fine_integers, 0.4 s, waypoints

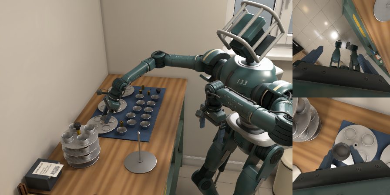R 621 -403 94, 46 -6 -89, -11 -99 1, 52. L 329 126 235, 0 0 -100, 0 -100 0, 110. Base. Camera 1014 917 1021, -38 -77 -51, -89 46 -4
62082,-40344,9431,30137,-1667,7331,5193,32897,12629,23468,31410,8,2,11000,0,0,0

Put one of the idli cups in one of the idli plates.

67732,-45527,8881,29943,-2371,7252,4320,32908,12637,23463,31407,8,-9,11000,-2,0,0
